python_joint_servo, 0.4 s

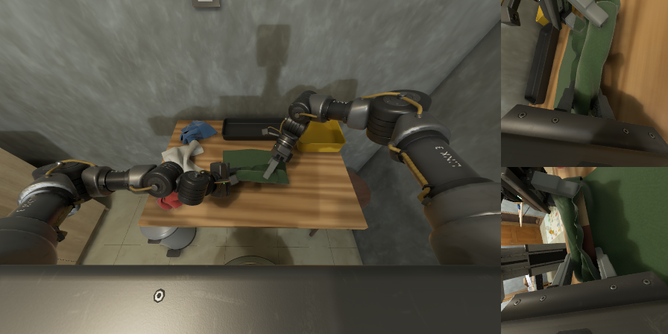R joints 83 15 -107 69 -64 52 71, 468 -59 61, -61 51 -61, 70 0 -71, 40. L joints 56 37 -90 128 -20 -59 22, 468 52 58, 60 -50 -62, -71 2 -71, 32. Torso joints 716. Base. Head 0 55. Camera 122 0 601, 57 0 -82, 0 -100 0
right.servo_j([1.441, 0.267, -1.861, 1.202, -1.122, 0.911, 1.233])
right.gripper.move(0.040)
left.servo_j([0.980, 0.642, -1.571, 2.235, -0.349, -1.028, 0.384])
left.gripper.move(0.032)
torso.move(0.716)
base.move(0.000, 0.000, 0.000)
head.move(0.001, 0.961)

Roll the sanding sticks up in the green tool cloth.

right.servo_j([1.437, 0.264, -1.858, 1.201, -1.119, 0.912, 1.234])
right.gripper.move(0.031)
left.servo_j([0.975, 0.639, -1.568, 2.233, -0.336, -1.024, 0.379])
left.gripper.move(0.023)
